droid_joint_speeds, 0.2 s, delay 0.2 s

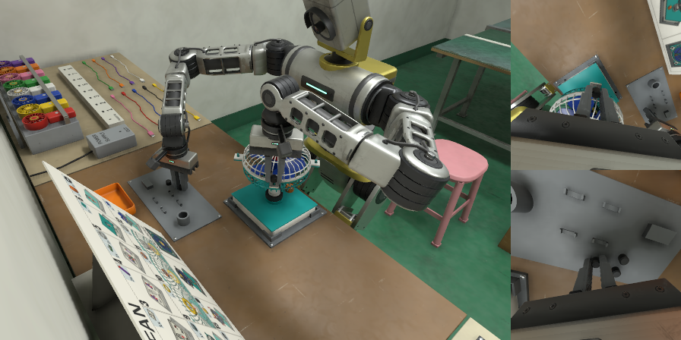R joints 83 44 -97 100 -97 79 27, 446 -186 19, -1 0 -100, 51 -86 -1, 15. L joints 98 38 -79 120 -77 100 -51, 346 112 201, 0 0 -100, 71 -70 0, 15. Torso joints 341. Base. Camera 780 585 718, -49 -61 -62, -79 61 2

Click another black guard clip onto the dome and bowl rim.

[0.00, 0.00, 0.00, 0.00, 0.00, 0.00, 0.00, 1.00, -0.03, 0.00, -0.02, 0.01, -0.04, -0.02, 0.00, 1.00, 0.003, 0.000, 0.000, 0.00]
